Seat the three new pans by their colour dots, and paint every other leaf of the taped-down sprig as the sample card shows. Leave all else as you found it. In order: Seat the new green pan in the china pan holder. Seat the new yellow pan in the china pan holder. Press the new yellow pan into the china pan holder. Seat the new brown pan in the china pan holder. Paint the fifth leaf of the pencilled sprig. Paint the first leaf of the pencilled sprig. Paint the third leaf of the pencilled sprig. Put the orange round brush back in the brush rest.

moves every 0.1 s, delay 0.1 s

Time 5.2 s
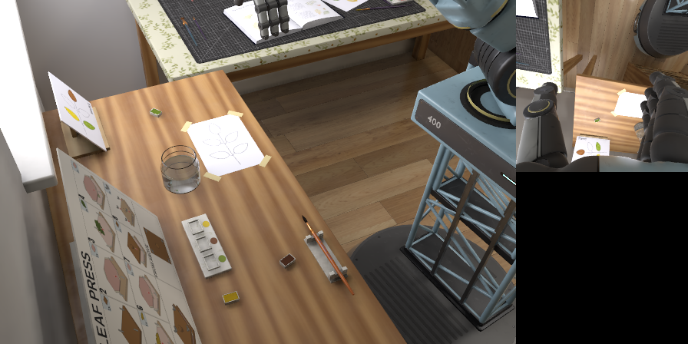C545 R499670568500600501552501415152t500408676i530590678m500590678r470590678e532551468

hold
Ri500503499r500503499
Ri500513494r500513494
Ri500520490r500520490
Ri500527483r500527483
Ri500521485r500521485
Ri500514489r500514489
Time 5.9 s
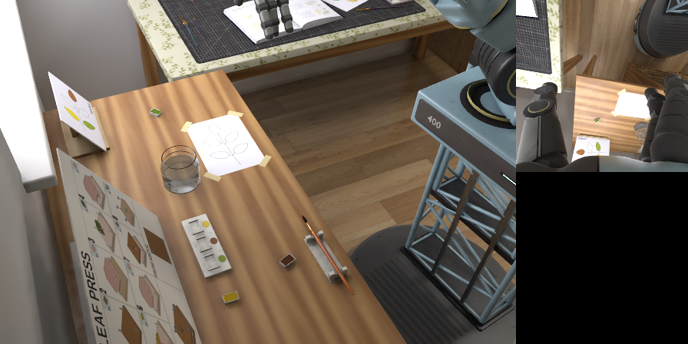C545 R499670568500600501552501415152t500407676i530618663m500590678r470618663e532551468

Ri500507494r500507494
hold
hold
R497497498500503500500t500504500m500497500
R492494496500506500500t500507500m500493500
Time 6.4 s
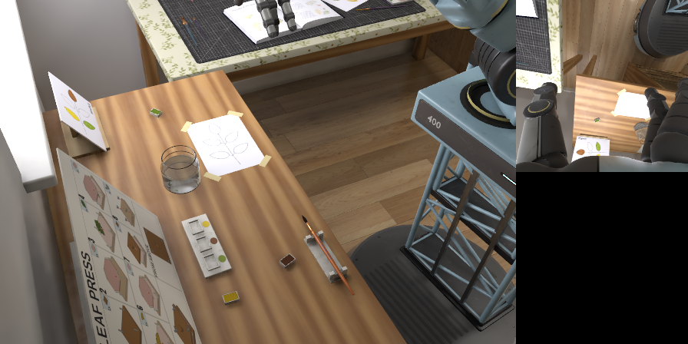C545 R499670568500600501552501415152t500408676i530624657m500590678r470624657e532551468

R488493493500509500500t500510500m500490500
R486496492500510500500t500510499m500490499
R482503490500511500500t500509499m500490499
R477511487500511500500t500508500m500490500
R473517485500511500500t500507500m500490500
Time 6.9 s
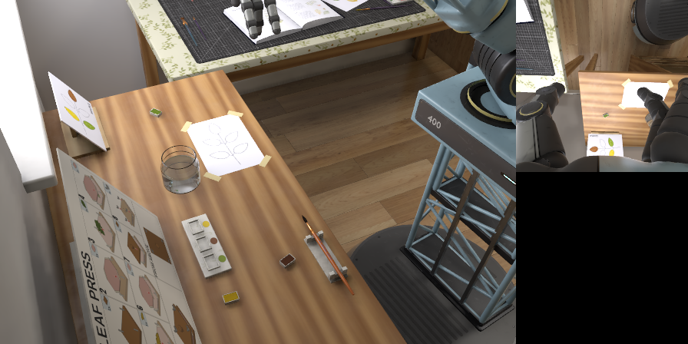C545 R492669563500600500536501407129t500422676i530624657m500574678r470624657e529553464

R473519484500511500500t500506500m500489500
R474519485499511500500t500507500m500489500
R473518485499511500500t500507500m500489500
R473518485500511500500t500508499m500489500
R473518484500510500500t500509500m500489500
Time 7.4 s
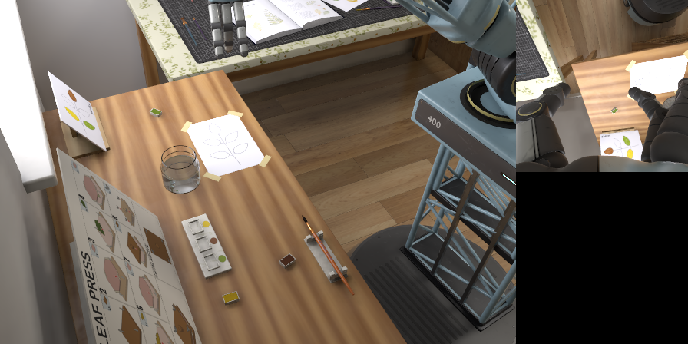C545 R477679555500600499516499401103t500431676i530624657m500558678r470624657e521564459

R473518485500510501500t500509499m500489497
R473518486500511501500t500509500m500488492
R473518485500511500500t500509500m500489488
R473518484500511500500t500509500m500490485
R473518485500511501500t500509499m500490490
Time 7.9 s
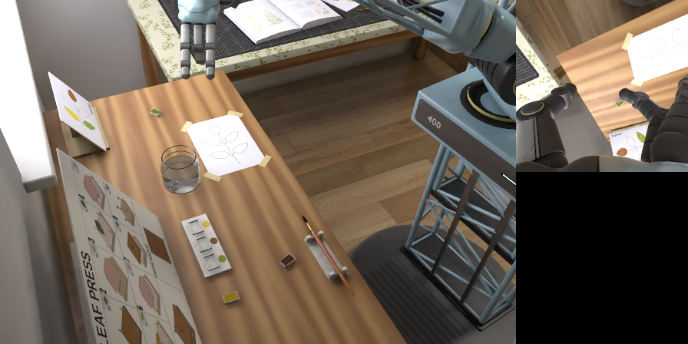C545 R463688547501600500496500400072t500444676i530624657m500539668r470624657e515575454

R473518485500511501500t500510495m500490495
R473518485500511500500t500511490m500490499
R473519484500511500500t500511486m500494500
R473518484500511501500t500510487m500496500
R474518485499511501500t500510491
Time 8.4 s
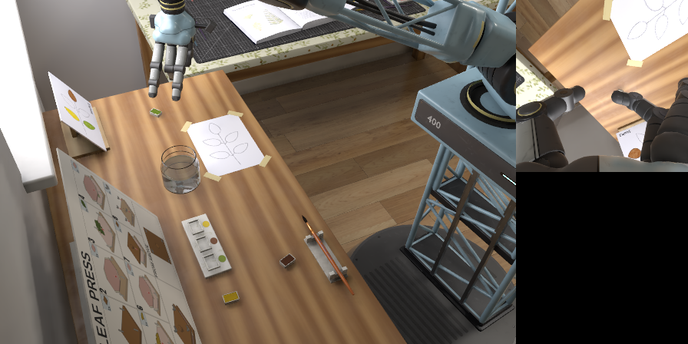C545 R449698539501600499476500403041t500461664i530624657m500525660r470624657e509587450

R473518486499511501500t500508496e493519500
R473519486500510501500t500507499e494518499
R476517486500509501500t500505501
R481515488500508501500t500504501
R486515492500506501500
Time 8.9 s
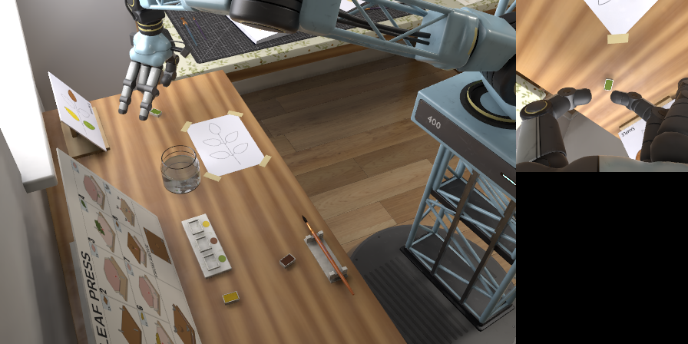C545 R435707531500600499458499409029t500472658i530625657m500524660r470625657e505598449

R488515493500505501500
R492511495
R496505498500501500500
hold
hold
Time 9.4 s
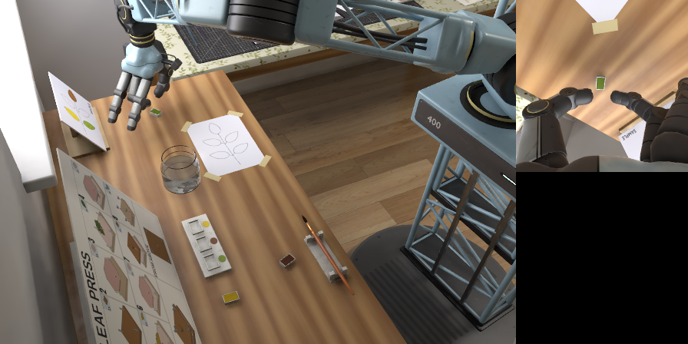C545 R431713528500600499452499412027t500473658i530625657m500524660r470625657e504604448

hold
R500514500500502500500
R500527501500504500500
R500531501
R499522501500501501500
R500512500
